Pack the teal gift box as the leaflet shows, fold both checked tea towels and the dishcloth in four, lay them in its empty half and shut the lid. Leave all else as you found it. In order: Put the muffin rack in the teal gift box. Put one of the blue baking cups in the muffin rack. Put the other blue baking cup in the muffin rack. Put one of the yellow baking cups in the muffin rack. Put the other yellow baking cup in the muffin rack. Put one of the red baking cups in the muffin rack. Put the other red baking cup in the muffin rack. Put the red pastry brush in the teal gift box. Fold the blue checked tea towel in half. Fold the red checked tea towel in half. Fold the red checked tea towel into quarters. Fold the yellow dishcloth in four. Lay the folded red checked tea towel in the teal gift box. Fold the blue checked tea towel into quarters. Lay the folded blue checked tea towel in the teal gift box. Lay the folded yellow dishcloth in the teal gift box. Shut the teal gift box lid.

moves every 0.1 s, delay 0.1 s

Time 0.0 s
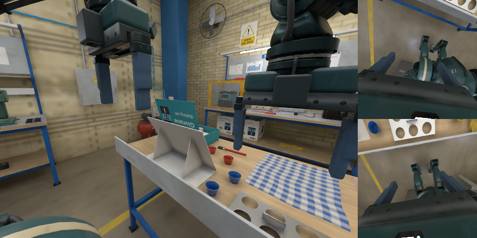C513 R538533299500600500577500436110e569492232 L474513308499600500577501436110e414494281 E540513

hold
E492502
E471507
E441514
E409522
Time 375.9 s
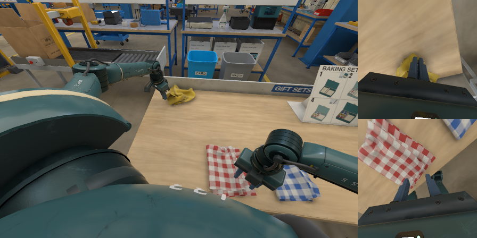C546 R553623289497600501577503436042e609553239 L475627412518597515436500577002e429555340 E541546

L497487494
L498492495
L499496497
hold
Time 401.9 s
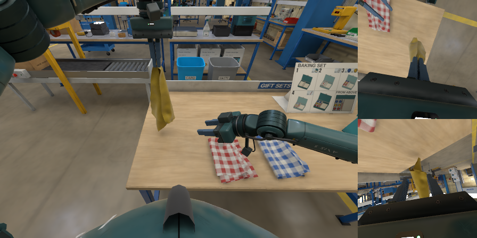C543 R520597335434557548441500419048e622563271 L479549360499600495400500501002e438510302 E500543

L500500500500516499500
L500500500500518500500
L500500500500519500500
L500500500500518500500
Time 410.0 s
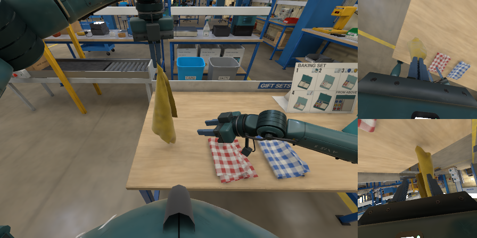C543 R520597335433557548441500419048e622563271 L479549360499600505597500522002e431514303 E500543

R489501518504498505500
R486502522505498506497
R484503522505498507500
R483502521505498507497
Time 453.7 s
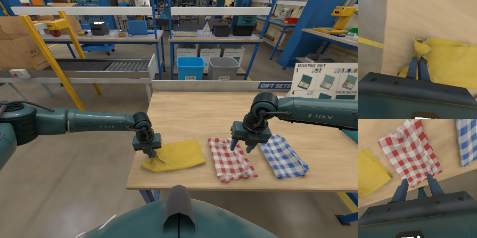C543 R558617324500600500599500484049e617541282 L466643333503600500600497509006e405557299 E500543

hold
L500498500
L500495499
L499490499
L499485499
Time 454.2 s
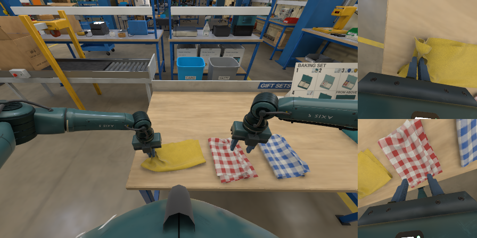C543 R558617324500600500599500484049e617541282 L466642332503600500600497509005e404556299 E500543

L499483500
L499483501
L499483500
L499483500
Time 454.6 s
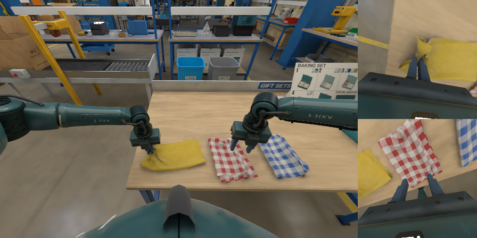C543 R558617324500600500599500484049e617541282 L466634332503600500600497509005e403553299 E500543

L500487500
L500491500
hold
hold
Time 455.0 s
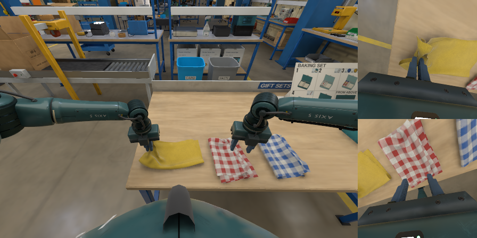C543 R558617324500600500599500484049e617541282 L465629332503600500600497509005e401550298 E500543

L500500500
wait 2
L499494500
L498486500
L497478500500500501500
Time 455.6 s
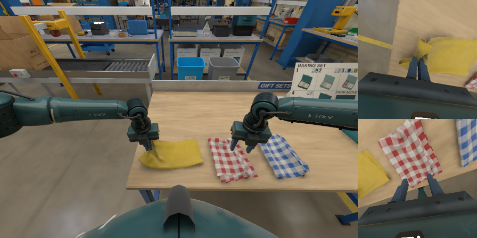C543 R558617324500600500599500484049e617541282 L465626332503600500600497509005e400548298 E500543

L496474500
L495472500500500501500
L495472500
L496472499499500501500
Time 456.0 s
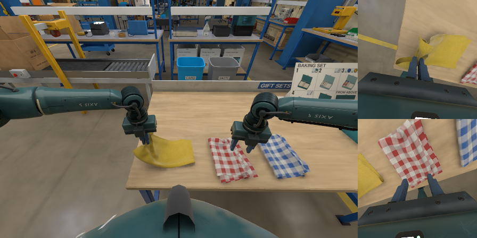C543 R558617324500600500599500484049e617541282 L463616332502600500600498509005e399544297 E500543

L496472500499500502500
L496471500e499483498
L495472500
L495472500
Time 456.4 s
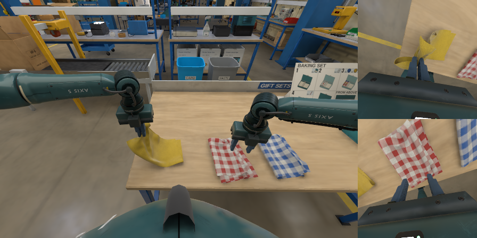C543 R558618324500600500599500484049e617542282 L461604332500600500600500509005e397538295 E500543

L495472500
L495471500
L495472500
L495472500
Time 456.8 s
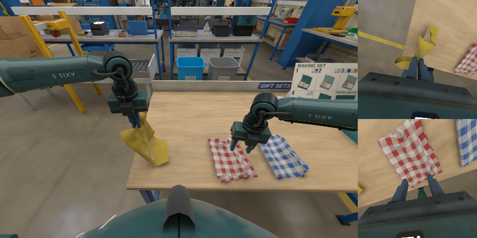C543 R558618324500600500599500484049e617542282 L459591332500600500600500509005e395533293 E500543

L495473500
L496478500
L498485501
L499493500
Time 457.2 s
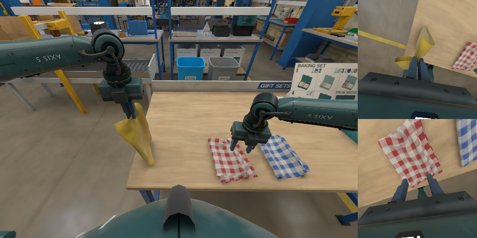C543 R558618324500600500599500484049e617542282 L457581332500600500600500509005e394528291 E500543

hold
hold
hold
hold
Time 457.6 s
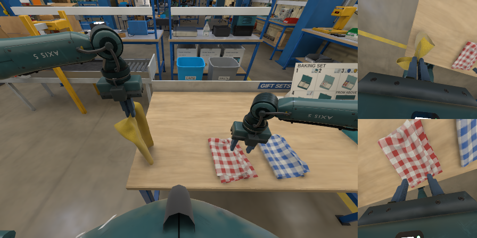C543 R558618324500600500599500484049e617542282 L457580332500600500600500509005e394528291 E500543

hold
L500500500500501500500
hold
hold
